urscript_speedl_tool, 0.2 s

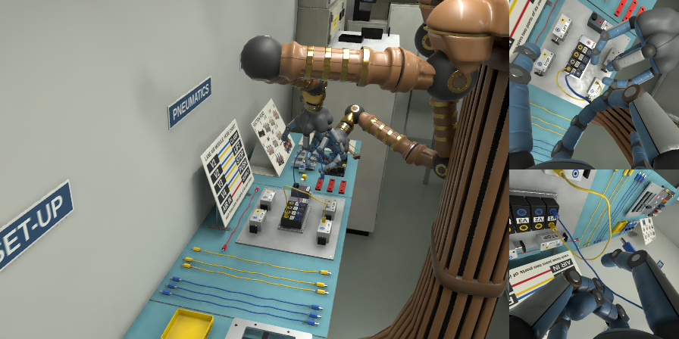R 255 793 1647, -58 56 -59, -40 -83 -40, 0, tips 0 25 140, 29 0 179, 0 -21 101, -30 0 179. L 228 683 1581, 9 94 32, 48 -33 82, 0, tips 0 7 163, 115 0 177, 0 -8 163, -116 0 177. Base. Camera 1071, 1 44 90, 100 -2 0

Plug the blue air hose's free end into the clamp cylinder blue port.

speedl(in_tool([0.146, 0.027, -0.106, 0.10, 0.04, -0.07]), a=5) # right
rq_move(255) # right
set_thumb([0.000, 0.000, 0.000]) # right
set_index([0.000, 0.000, 0.000]) # right
set_middle([0.000, 0.000, 0.000]) # right
set_ring([0.000, 0.000, 0.000]) # right
speedl(in_tool([-0.043, -0.002, -0.001, 0.12, -0.02, -0.15]), a=5) # left
rq_move(255) # left
set_thumb([0.000, 0.000, 0.000]) # left
set_index([0.000, 0.000, 0.000]) # left
set_middle([0.000, 0.000, 0.000]) # left
set_ring([0.000, 0.000, 0.000]) # left
set_base([0.000, 0.000, 0.00])
